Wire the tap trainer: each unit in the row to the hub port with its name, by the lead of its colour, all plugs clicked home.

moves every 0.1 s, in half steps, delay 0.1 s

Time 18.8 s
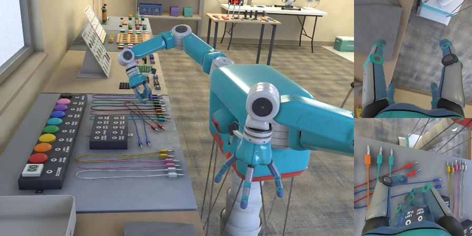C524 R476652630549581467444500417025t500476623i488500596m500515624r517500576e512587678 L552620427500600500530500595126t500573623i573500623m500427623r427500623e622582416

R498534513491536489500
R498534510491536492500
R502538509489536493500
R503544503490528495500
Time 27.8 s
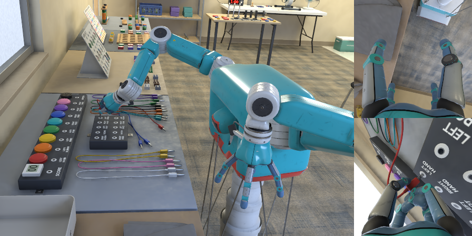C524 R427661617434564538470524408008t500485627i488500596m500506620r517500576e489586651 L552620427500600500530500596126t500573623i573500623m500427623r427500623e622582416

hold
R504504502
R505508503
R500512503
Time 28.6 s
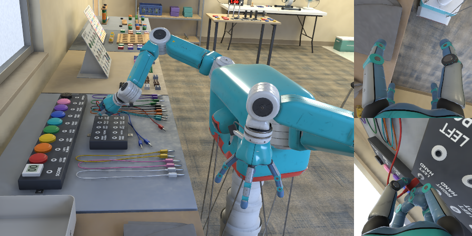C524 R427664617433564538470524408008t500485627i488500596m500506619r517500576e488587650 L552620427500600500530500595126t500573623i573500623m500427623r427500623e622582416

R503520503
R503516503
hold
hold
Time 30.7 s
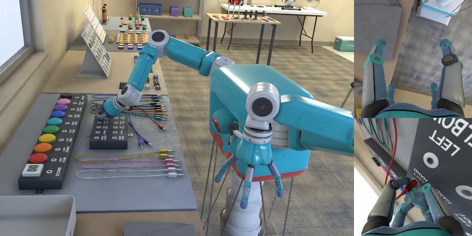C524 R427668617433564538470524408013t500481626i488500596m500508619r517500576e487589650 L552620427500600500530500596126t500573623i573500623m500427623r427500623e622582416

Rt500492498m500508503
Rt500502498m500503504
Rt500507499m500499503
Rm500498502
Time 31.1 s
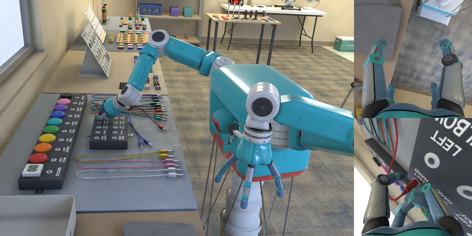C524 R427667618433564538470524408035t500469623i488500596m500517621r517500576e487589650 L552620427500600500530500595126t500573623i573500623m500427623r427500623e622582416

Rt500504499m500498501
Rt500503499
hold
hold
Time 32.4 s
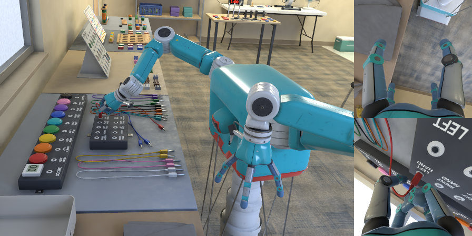C524 R426663618430568522469500405026t500476622i488500596m500515623r517500576e493587659 L552620427500600500530500596126t500573623i573500623m500427623r427500623e622582416

hold
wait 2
Rt500509500m500491499
Rt500514502m500490499
Rt500515501m500490498
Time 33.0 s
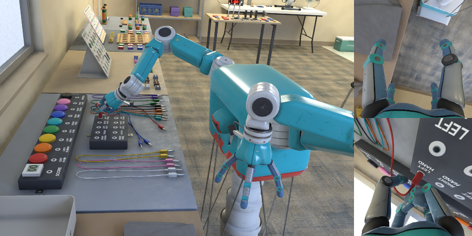C524 R426662618430568522469500405018t500480623i488500596m500512623r517500576e494587660 L552620427500600500530500596126t500573623i573500623m500427623r427500623e622582416

Rt500513498
Rt500511496m500494497
Rt500519489m500490495
R500498500t500523485m500486492
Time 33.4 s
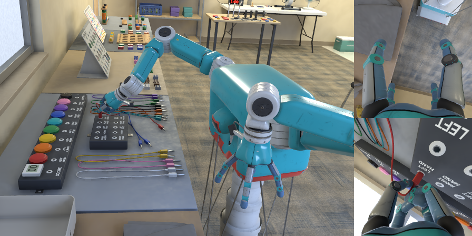C524 R427662618430568522469500405003t500491624i488500596m500508623r517500576e494587660 L552620427500600500530500596126t500573623i573500623m500427623r427500623e622582416

Rt500523484m500483490
Rt500522486m500482489
Rt500519488m500482489
Rt500517489
R499500496500500500500
hold
R499510498
R499520498
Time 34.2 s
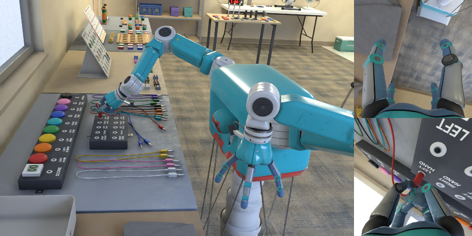C524 R427662619430568523469500405002t500494624i488500596m500510624r517500576e494586660 L552620427500600500530500596126t500573623i573500623m500427623r427500623e622582416

R500530500
R501538502
R501540502t500502497
R500536500t500500498
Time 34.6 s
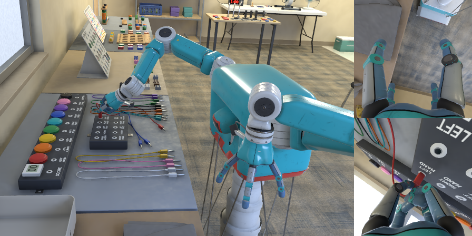C524 R427662619429566523469499405001t500494623i488500596m500510624r517500576e493588660 L553620427500600500530500595126t500573623i573500623m500427623r427500623e622582416

R501524502t500499498
R503510503t500505495
R504506505t500511492
Rt500517489
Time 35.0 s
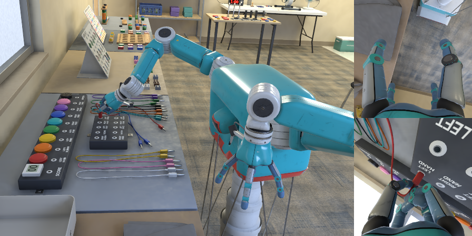C524 R426662618429567523469500405002t500490622i488500596m500506622r517500576e494587660 L552620427500600500530500596126t500573623i573500623m500427623r427500623e622582416

hold
hold
Rt500497499m500500498
Rt500485501m500509500
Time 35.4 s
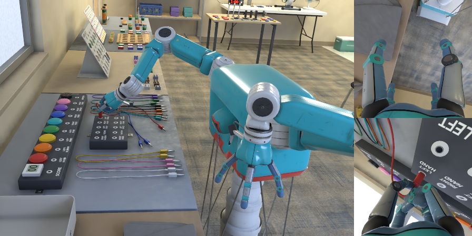C524 R426662619430567523469500405001t500492622i488500596m500506622r517500576e494587660 L552620427500600500530500596126t500573623i573500623m500427623r427500623e622582416

hold
Rt500485501m500509500
Rt500492499m500511501
Rt500499498m500514504
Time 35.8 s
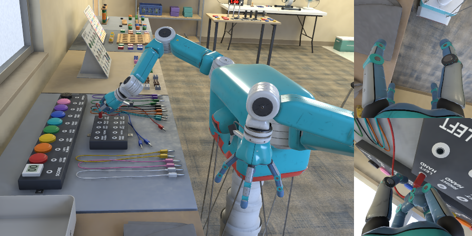C524 R426663619430568523469500405022t500476622i488500596m500511620r517500576e494587660 L552620427500600500530500596126t500573623i573500623m500427623r427500623e622582416

Rt500503498m500515505
Rt500505497m500502503
Rt500505497m500494500
Rt500504497m500491499
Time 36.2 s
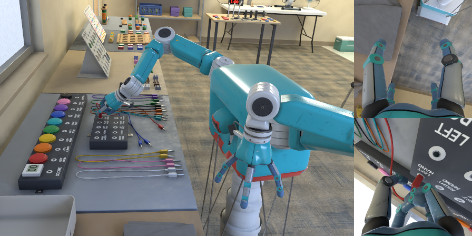C524 R427664619430568523469500405031t500478619i488500596m500524625r517500576e494588660 L552620427500600500530500596126t500573623i573500623m500427623r427500623e622582416

Rt500503498
Rm500496499
R506494498
R527470485
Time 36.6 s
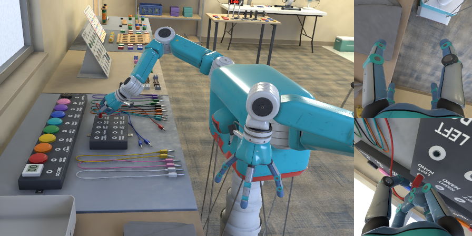C524 R427664619430568523469500405020t500482617i488500596m500516623r517500576e494588660 L552620427500600500530500595126t500573623i573500623m500427623r427500623e622582416

R549442471e513464500
R561422467499498496500
R562416465497498490500
R559434455492496478500
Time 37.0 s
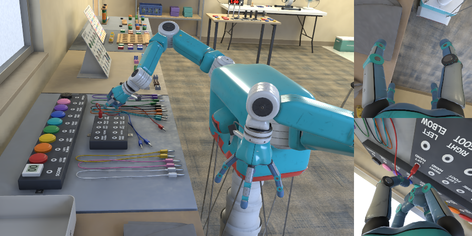C524 R437651613432570522470500405019t500482617i488500596m500515623r517500576e497581661 L552620427500600500530500596126t500573623i573500623m500427623r427500623e622582416

R553458439491492468500
R545484430490490464500t500499501
R539502428490490464500
R537512429489490462500
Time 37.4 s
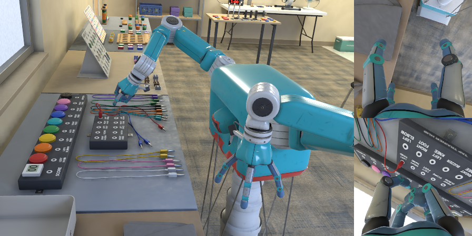C524 R448644600448585514475500403019t500482617i488500596m500515623r517500576e498574659 L552620427500600500530500595126t500573623i573500623m500427623r427500623e622582416

R536514428489490462500t500499501e474494457
R536514428490490464500
R534512429492490462500t500499501
R534514429493490461500t500499501
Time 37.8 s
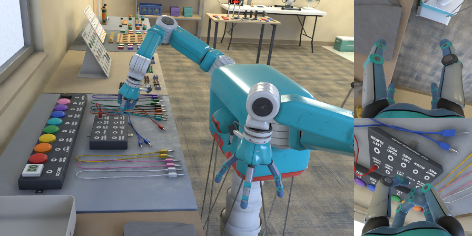C524 R457648585473596505483500402020t500481618i488500596m500515623r517500576e493573649 L552620427500600500530500596126t500573623i573500623m500427623r427500623e622582416

R534514429493490461500t500499501
R536514428495490463500t500499501
R537514429495490463500t500499502
R537514429495492463500t500498502i493500487e472528440
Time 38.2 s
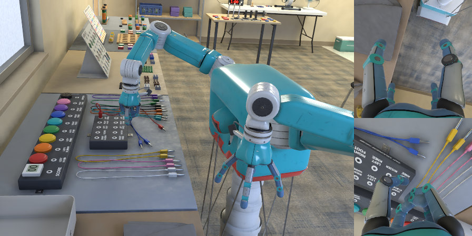C524 R465651569501600501490501401022t500480620i488500596m500515623r517500576e486578638 L552620427500600500530500596126t500573623i573500623m500427623r427500623e622582416

R536514428495492463500e475530437
R536516428496490461500t500498501
R536516428496490461500t500498501
R536516428497490463500t500498501
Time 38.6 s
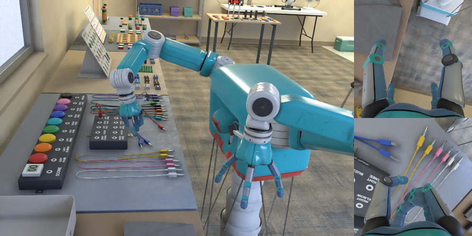C524 R474655554529596499497500400024t500478622i488500596m500515623r517500576e481585624 L552620427500600500530500596126t500573623i573500623m500427623r427500623e622582416

R536516428497490463500
R536516428499490462500
R536518428500492463500e503554408
R541522421501492465500e515554401
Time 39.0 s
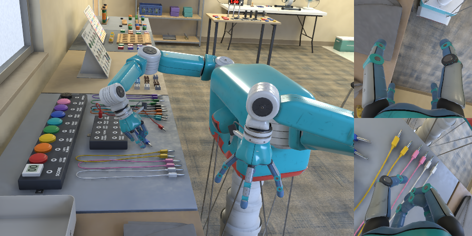C524 R482658539555584502504500400025t500476622i488500596m500515623r517500576e478597607 L552620427500600500530500596126t500573623i573500623m500427623r427500623e622582416

R546528419501492467500
R545538433500494479500
R539544454499498490500
R525532476
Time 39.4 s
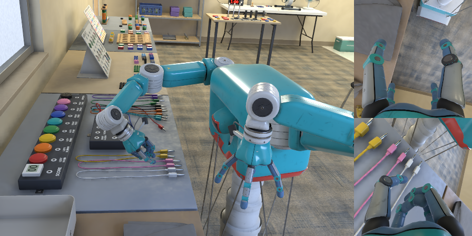C524 R492666524570571506509500400025t500476622i488500596m500515623r517500576e483609586 L552620427500600500530500596126t500573623i573500623m500427623r427500623e622582416

R511514491
R503502497
hold
hold
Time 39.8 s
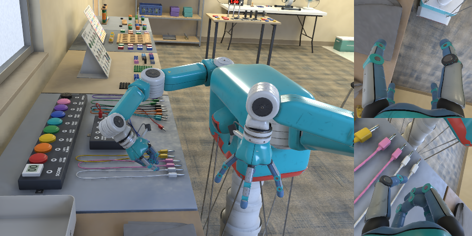C524 R494669521570571506509500400025t500476622i488500596m500515623r517500576e485613583 L552620427500600500530500596126t500573623i573500623m500427623r427500623e622582416

hold
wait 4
R500498503
hold
hold
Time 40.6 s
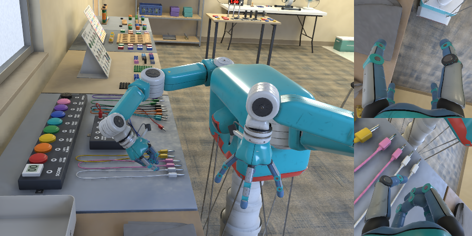C524 R494669522570571506509500400025t500476622i488500596m500515623r517500576e485613583 L552620427500600500530500596126t500573623i573500623m500427623r427500623e622582416

hold
R525506502502498499500
R551516504e495500515
R560520506500496500500
R556518507500496500500
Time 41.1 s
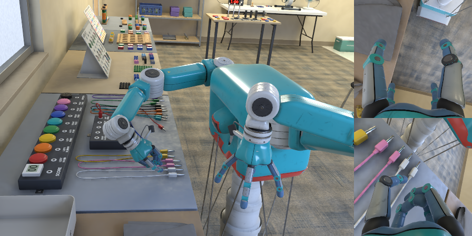C524 R499671522571570507510500400025t500476622i488500596m500515623r517500576e484613585 L552620427500600500530500596126t500573623i573500623m500427623r427500623e622582416

R535520504
R513520500
R502512496
R502506493
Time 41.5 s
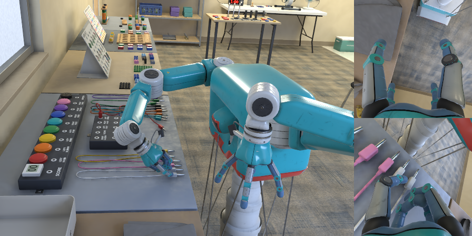C524 R507676523570570508511500401025t500476622i488500596m500515623r517500576e483615587 L552620427500600500530500595126t500573623i573500623m500427623r427500623e622582416

R502502490
R502500487
R501504492
R502508496
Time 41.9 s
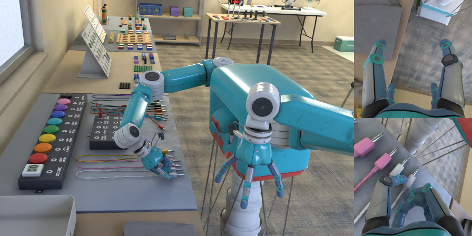C524 R507677521571570508512500401025t500476622i488500596m500515623r517500576e485617584 L552620427500600500530500596126t500573623i573500623m500427623r427500623e622582416

hold
hold
hold
hold
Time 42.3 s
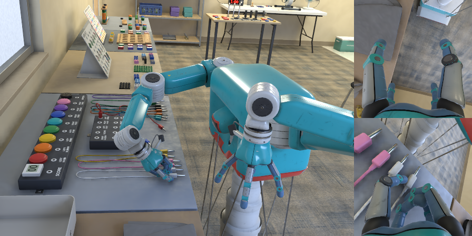C524 R507678521571570508512500401025t500476622i488500596m500515623r517500576e485618583 L552620427500600500530500596126t500573623i573500623m500427623r427500623e622582416

hold
Rt500514502m500485494
Rt500514501m500484492
Rt500517498m500485492
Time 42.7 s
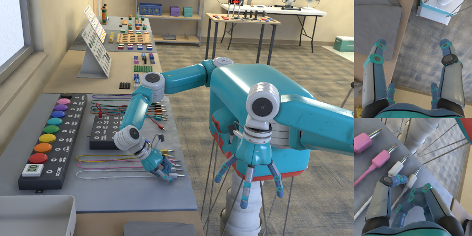C524 R507678521571570508512500401020t500479623i488500596m500512622r517500576e485618584 L552620427500600500530500596126t500573623i573500623m500427623r427500623e622582416

Rt500520493m500485490
Rt500527486m500484489
Rt500529484m500484488
Rt500529484
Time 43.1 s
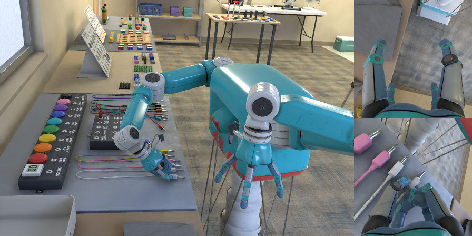C524 R507678521571570508512500401007t500487626i488500596m500507620r517500576e485617584 L552620427500600500530500596126t500573623i573500623m500427623r427500623e622582416

Rt500528484m500481487
Rt500526484m500478486
hold
hold
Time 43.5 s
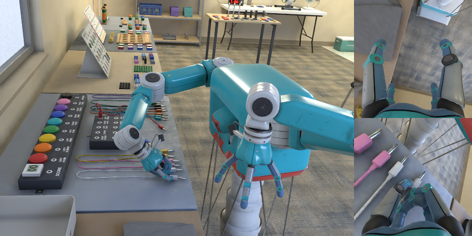C524 R507678521571570508512500401007t500491626i488500596m500512621r517500576e485617584 L552620427500600500530500596126t500573623i573500623m500427623r427500623e622582416

R500468503
R494436508500500503500e488456513
R478418521499498511500e484430527
R464418535497496521500
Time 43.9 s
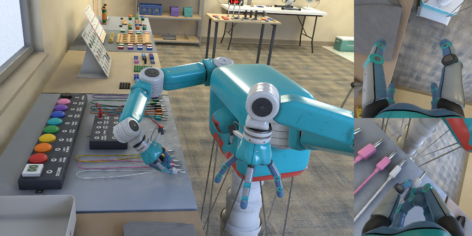C524 R506670522569572508512500401007t500492626i488500596m500512622r517500576e484613585 L552620427500600500530500596126t500573623i573500623m500427623r427500623e622582416

R452436546496494529500
R448458550497494534500
R446470548499494535500
R448472550497492537500
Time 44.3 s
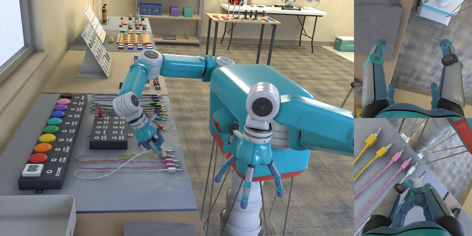C524 R495658531551585508515500401007t500492626i488500596m500512622r517500576e480598595 L552620427500600500530500596126t500573623i573500623m500427623r427500623e622582416

R448474550497492537500e503440547
R448474550497494537500e506442547
R448474550498494538500
R451476550497494537500
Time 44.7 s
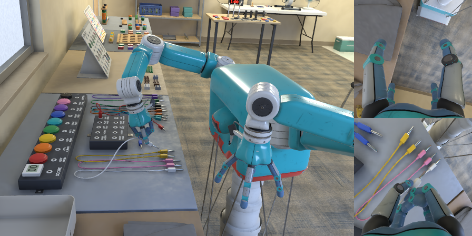C524 R482654542526596508520502402007t500492626i488500596m500513622r517500576e480586606 L552620427500600500530500596126t500573623i573500623m500427623r427500623e622582416

R449474548497494537500
R448474550497494537500
R448476550497494537500
R449478551497494537500
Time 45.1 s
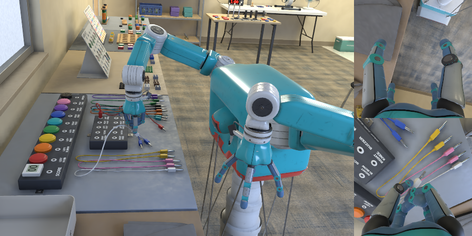C524 R470649552499600505524505403007t500492626i488500596m500513622r517500576e482578617 L552620427500600500530500595126t500573623i573500623m500427623r427500623e622582416

R449476551497496537500e519470550
R449476551497496537500
R448476550497496537500
R448478550497496537500
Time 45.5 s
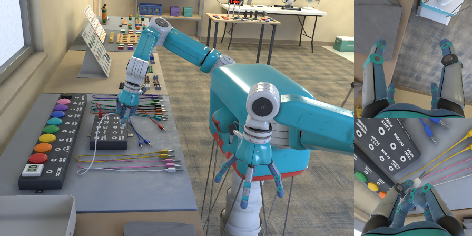C524 R458644562472596501525509404007t500492626i488500596m500513622r517500576e486572628 L552620427500600500530500596126t500573623i573500623m500427623r427500623e622581416

R448476550497496537500
R449476551497496537500
R447476552495496538500
R446484554495496538500
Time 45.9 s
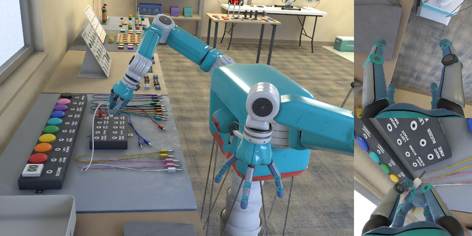C524 R445640573448585497526512404007t500492626i488500596m500513622r517500576e489571640 L552620427500600500530500596126t500573623i573500623m500427623r427500623e622581416

R443504554497496534500
R446530551498498528500e504530533
R463558534497500518500
R486570514499500508500
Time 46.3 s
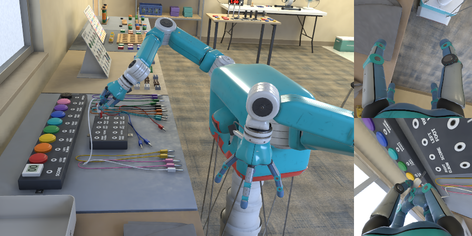C524 R433643583430571493525515404007t500492626i488500596m500513622r517500576e492575650 L552620427500600500530500595126t500573623i573500623m500427623r427500623e622582416

R501554507
R509528508
R511512507
R507506505
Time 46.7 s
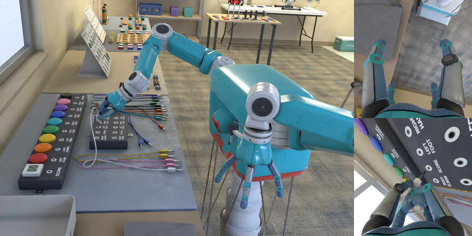C524 R433653585429570493525515404007t500492626i488500596m500513622r517500576e489582650 L552620427500600500530500596126t500573623i573500623m500427623r427500623e622582416

hold
R501498502
hold
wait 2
R500504497499500498500
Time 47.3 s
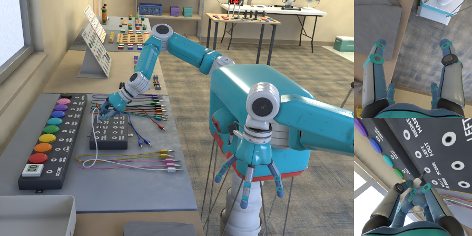C524 R434654585429570493524515404007t500492626i488500596m500513622r517500576e490583651 L552620427500600500530500595126t500573623i573500623m500427623r427500623e622582416

R498510494500500497500
R495512494
R493510495
R493508495
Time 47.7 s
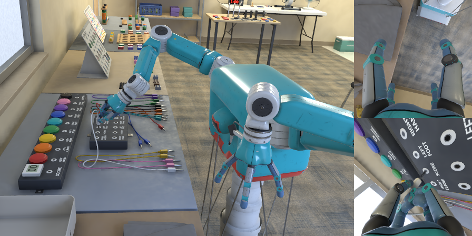C524 R433657584430571493525515404007t500492626i488500596m500513622r517500576e488584650 L552620427500600500530500595126t500573623i573500623m500427623r427500623e622582416

R496508495
R499508498
R501510502
R503508500
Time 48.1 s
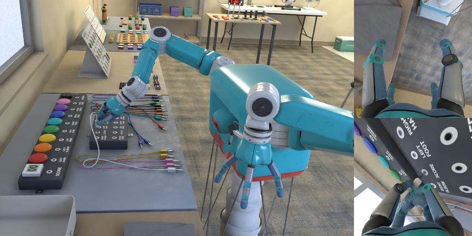C524 R432659584430571493525515404007t500492626i488500596m500513622r517500576e487585648 L552620427500600500530500595126t500573623i573500623m500427623r427500623e622582416

R503504500
hold
R501500502
hold
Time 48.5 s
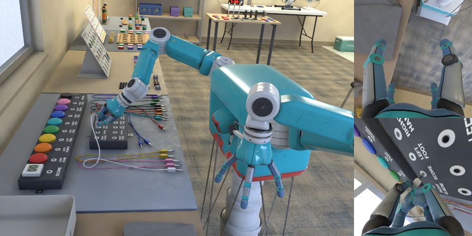C524 R432660584430571493525515404007t500492626i488500596m500513622r517500576e487586648 L552620427500600500530500596126t500573623i573500623m500427623r427500623e622582416

hold
R501504504
R504508507
R500512503
R495512497
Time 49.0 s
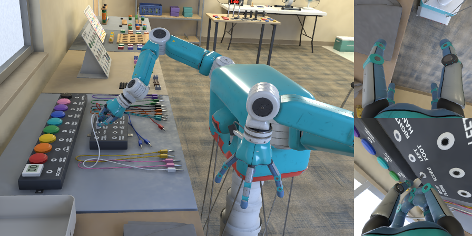C524 R433661584430571493525515404007t500492626i488500596m500513622r517500576e487587649 L552620427500600500530500596126t500573623i573500623m500427623r427500623e622582416

R496514498
R503516503
R503520503
R500522503
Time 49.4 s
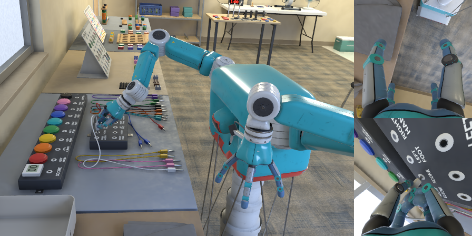C524 R432663584429570493525515404007t500492626i488500596m500512622r517500576e486589648 L552620427500600500530500596126t500573623i573500623m500427623r427500623e622582416

R500516503
hold
hold
R501510502
